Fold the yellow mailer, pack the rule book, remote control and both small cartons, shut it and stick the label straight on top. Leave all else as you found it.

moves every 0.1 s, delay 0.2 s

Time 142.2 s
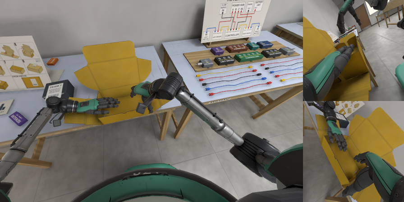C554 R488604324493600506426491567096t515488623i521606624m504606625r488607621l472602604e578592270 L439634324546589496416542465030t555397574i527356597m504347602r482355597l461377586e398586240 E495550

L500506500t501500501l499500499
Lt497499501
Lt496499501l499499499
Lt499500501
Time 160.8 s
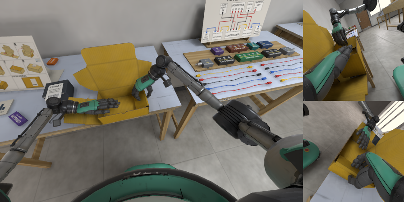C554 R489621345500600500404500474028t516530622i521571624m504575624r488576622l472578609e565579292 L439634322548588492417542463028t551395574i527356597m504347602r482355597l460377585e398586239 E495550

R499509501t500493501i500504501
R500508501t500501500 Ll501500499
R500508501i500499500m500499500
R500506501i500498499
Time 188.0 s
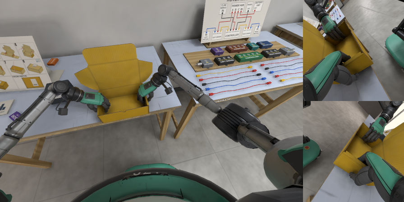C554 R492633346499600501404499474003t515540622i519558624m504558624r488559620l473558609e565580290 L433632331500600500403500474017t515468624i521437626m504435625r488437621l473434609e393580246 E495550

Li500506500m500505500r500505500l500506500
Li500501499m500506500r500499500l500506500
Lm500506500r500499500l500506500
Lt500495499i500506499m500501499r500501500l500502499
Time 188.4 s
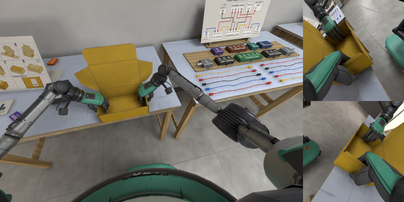C554 R492633346499600501404499474003t515540622i519558624m504558624r488559620l473558609e565580290 L434632331500600500403500474012t515469624i521442626m504441626r488441622l473441610e393580246 E495550

Lt502481494i499513497m500504497r500502499l500503499
Lt504468485i499520492m501508495r500504498l501504499
Lt506462478i498525487m501512494r501505498l501503499
Ll501504499
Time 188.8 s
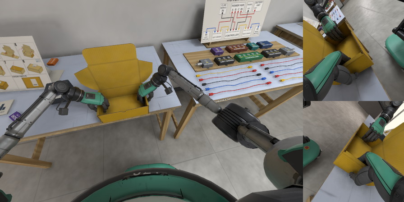C554 R491633346499600500404499474003t515540622i519558624m504558624r488559620l473558609e565580290 L434632331500600500403500474005t515463623i522444626m504443625r488442621l472443610e393580246 E495550

L497500500t504462478i493525487m500512494r500503499
L496499501i496526486
L495498501
L495496502
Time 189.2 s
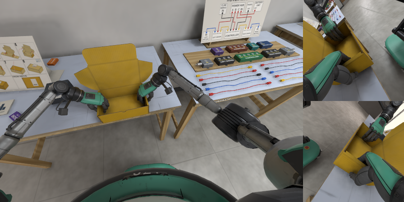C554 R491633346499600501404499474003t515540622i519558624m504558624r488559620l473558609e565580290 L434632330500600500403500475003t516462623i522445626m504444625r488443621l472444610e393580246 E495550

L495496501
L496496502
L496496501
L496497502
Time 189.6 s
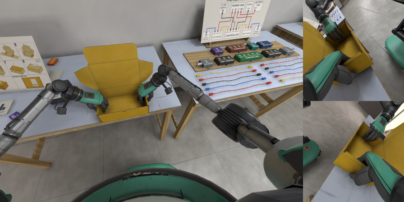C554 R491633346498600500404499474003t515540622i519558624m504558624r488559620l473558609e565580290 L433630330500600500403500475003t515462623i522444626m503444625r487443621l472443610e392579246 E495550

Li497527486r501504499l501505498
hold
hold
L496506501
L496512501
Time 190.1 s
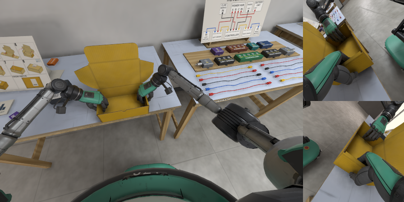C554 R491633346498600500404498474003t515540622i519558624m504558624r488559620l473558609e565581290 L433629330500600500403500475003t515462623i521444626m503444625r488443621l472443610e392579246 E495550

L496513501
L497509502
L497509501
L497511501
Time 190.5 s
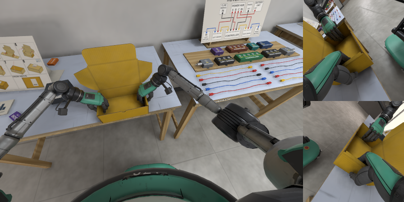C554 R491633346498600501404499474003t515540622i519558624m504558624r488559620l473558609e565581290 L433632330500600501403501475003t515462623i521445626m503444625r488443621l472444609e393580246 E495550

L496513501
L496515501t506462478i498526487l501503499
hold
hold
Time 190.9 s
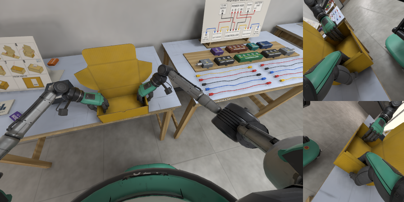C554 R491633346498600501404499474003t515540622i518558624m504558624r488559620l472558609e564581291 L433632331501600501403501475003t515462623i521445626m503444625r488443621l472444609e393580247 E495550

R501506500499501499500 L498508502499499500500
R501501502500501500500 L499502503500500500500
R504500510 L503500512
R508499519 L508500521
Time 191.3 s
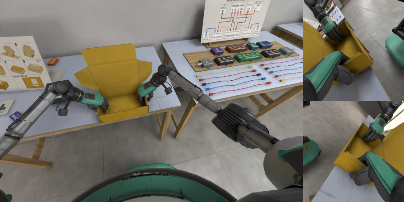C554 R491632346499600501403499474003t515540622i518558624m504559624r488559621l472559610e565580290 L433632331501600501403501475003t515462623i521445626m503444625r488443621l472444609e393580246 E495550

R512500524 L511501526
R512500524 L512501526
R512500525500501500500 L511501526500500500500
R512500526 L511501527
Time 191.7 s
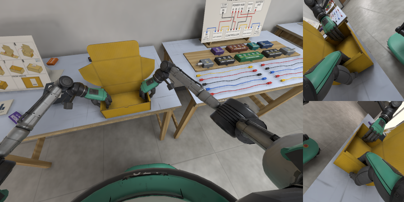C554 R495632353498600500403498474003t515541622i518558625m504559624r488559621l473558609e563578292 L437632338501600501403501476003t515463623i521445626m503444625r488443621l472444609e397580252 E495550

R512500526 L511501527
R511500523501501500500 L510501525
R507500514 L507501516
R503500506
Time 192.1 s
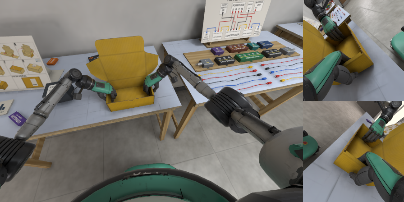C554 R500632363498600500403498475003t515541622i518558625m504559624r488559621l473558609e557571298 L442632349501600501403501477003t515463623i521445626m503444625r488443621l472444609e404580263 E495550

L500501500501500500500
hold
hold
hold
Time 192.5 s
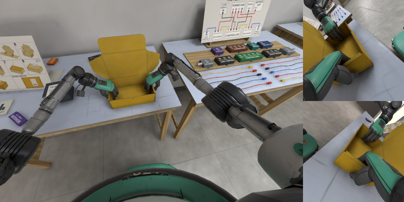C554 R501632366498600501403498475003t515540622i518558625m504559624r488559621l473558609e554568300 L443632352501600501403501477003t515462623i521445626m503444625r488443621l472444609e407579267 E495550

hold
R500499499
hold
R500500499
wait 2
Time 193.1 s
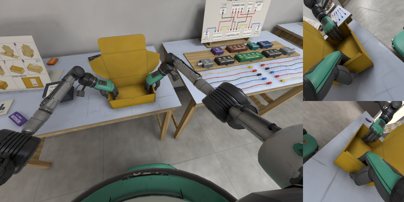C554 R501632366498600501403498475003t515541622i518558625m504559624r488559620l473558609e555568300 L443632352501600501403501477003t515463623i521445626m503444625r488443621l472444609e407579267 E495550

hold
R500498500t502518492i501488496m500494498r500498500l500499500 Lt503479491i499513494m501506497r500502499l501502500
Rt500501500i500499500m500499500r500499500l500501500 L499500500t500501500i500501500m500501500r500501500l500500501
Rt500499500i500501500m500501500r500501500 Li500499500m500499500r500499500l500499500
Rt500499500i499501500m500501500r500502499l500502500 Lt500501500i500499500m500498500r500498500l500499499
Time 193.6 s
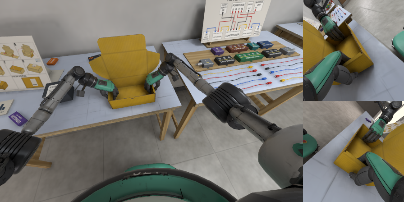C554 R501632366498600501403498475004t515540622i519559625m504559625r488559621l472559610e555568300 L443632352501600501403501478004t515463623i521445626m504444625r488443621l472443610e407579267 E495550

Rt500499499i500502499m500502499r500503500l500502500 L499500499500499500500t500501500i500498500m500498500r500497500l501499499
R500499500t500498499i500502499m500502499r500503500l500503500 Lt500502500i500498500m500498500r500497500l500497500
Rt500489501i501509500m500509500r500509501l499511500 Lt500508500i500490499m500492500r500492500l500490500
Rt500486502i501513500m500511500r500510501l499512500 Lt500513501i500486499m500487500r500487500l500485500
